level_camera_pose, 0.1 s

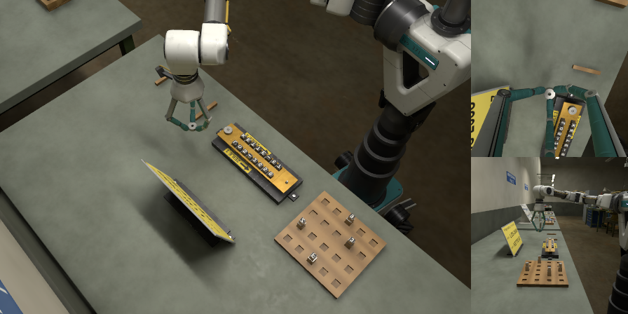R -117 991 704, 0 100 0, 89 0 46, 21, tips 0 -17 199, 15 8 199, -14 9 199. Base. Camera 1090, 0 85 52, 100 0 0
R471748426500600500589500546021t500500500i500500500m500500500 B500500500

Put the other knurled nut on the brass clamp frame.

R486748417500600500564500577006t500507498i490495497m510495497
